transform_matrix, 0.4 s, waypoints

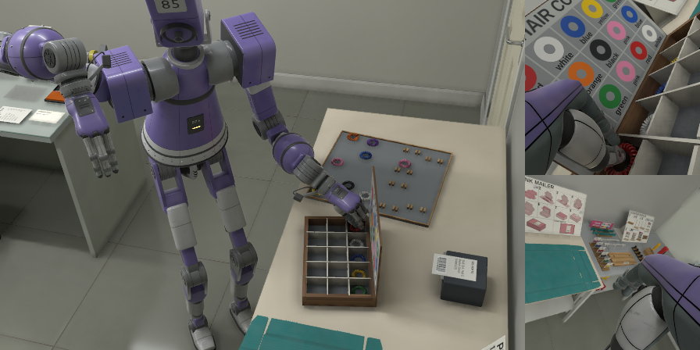R 431 -321 572, 0 0 -100, 100 0 0, 96, tips 15 -12 123, 21 106 124, 4 106 125, -13 107 122. L 440 339 53, 30 36 -88, -88 -25 -40, 0, tips 15 -38 125, 16 -57 126, 7 -44 73, -10 -41 65. Base. Camera 1574 -434 1397, -71 30 -64, 43 90 -6
right matrix: -0.001 1.000 0.000 0.431 1.000 0.001 0.001 -0.321 0.001 0.000 -1.000 0.572; gripper: 0.096; thumb: 0.015 -0.012 0.123; index: 0.021 0.106 0.124; middle: 0.004 0.106 0.125; ring: -0.013 0.107 0.122
left matrix: 0.364 -0.882 0.299 0.440 -0.898 -0.247 0.364 0.339 -0.247 -0.401 -0.882 0.053; gripper: 0.000; thumb: 0.015 -0.038 0.125; index: 0.016 -0.057 0.126; middle: 0.007 -0.044 0.073; ring: -0.010 -0.041 0.065
base: 0.000 0.000 0.000

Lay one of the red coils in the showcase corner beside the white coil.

right matrix: 0.000 1.000 0.001 0.431 1.000 0.000 0.000 -0.321 0.000 0.001 -1.000 0.571
left matrix: 0.364 -0.883 0.297 0.440 -0.898 -0.249 0.362 0.339 -0.245 -0.399 -0.884 0.037; thumb: 0.015 -0.041 0.124; index: 0.016 -0.055 0.126; middle: 0.007 -0.044 0.071; ring: -0.010 -0.041 0.063
base: 0.000 0.000 -0.001
